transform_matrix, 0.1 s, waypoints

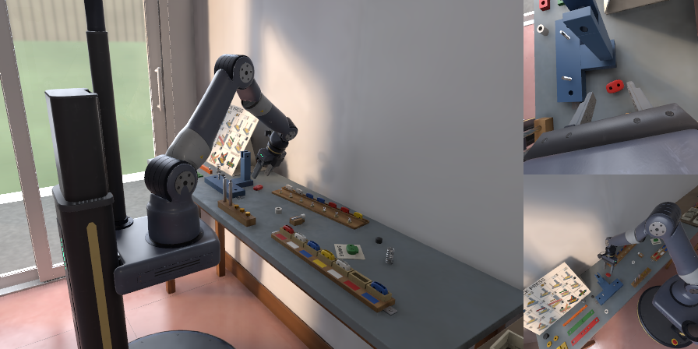R 514 247 70, -15 47 -87, 98 20 -6, 60. Base. Camera -295 -988 570, 52 79 -32, 84 -54 2
matrix: -0.147 0.977 -0.154 0.514 0.859 0.204 0.471 0.247 0.491 -0.063 -0.869 0.070; gripper: 0.060
base: 0.000 0.000 0.000

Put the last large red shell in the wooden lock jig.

matrix: -0.288 0.944 -0.160 0.516 0.835 0.330 0.441 0.254 0.469 -0.007 -0.883 0.056
